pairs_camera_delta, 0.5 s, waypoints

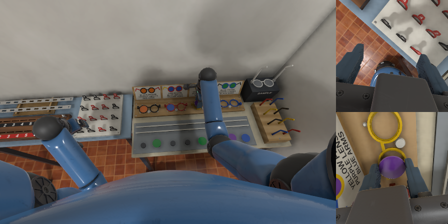R 179 -57 885, 0 48 88, 7 88 -48, 45. L -420 86 686, -22 17 96, 81 -51 28, 94. Base. Camera 801, 0 -47 -88

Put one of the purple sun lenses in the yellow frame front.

R: position x=-1 y=+7 z=+13 rotation rx=+0.2 ry=+0.0 rz=+0.0 grip=-5 | L: position x=+0 y=+0 z=+0 | base forward=+0 left=+0 turn_left=+0.0
